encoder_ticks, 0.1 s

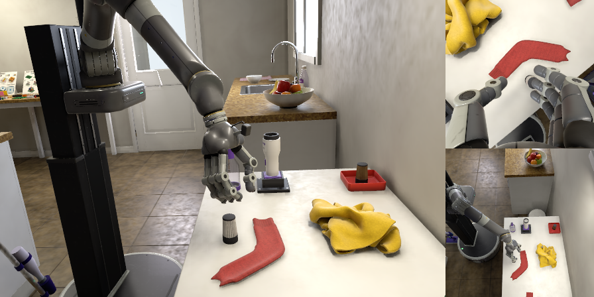R joints 56 54 28 96 122 -25 -32, 615 -389 133, 31 -22 -93, -59 -81 -1, 50, tips 0 -38 176, 30 36 178, 0 36 178, -30 36 178. Torso joints 886. Camera 750 -1204 496, -20 94 -29, 98 18 -7
2680,2657,2363,3145,3439,1767,1685,50,0,-38,176,30,36,178,0,36,178,-30,36,178,886

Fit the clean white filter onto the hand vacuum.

2707,2672,2357,3142,3440,1770,1673,50,0,-38,176,30,36,178,0,36,178,-30,35,178,886
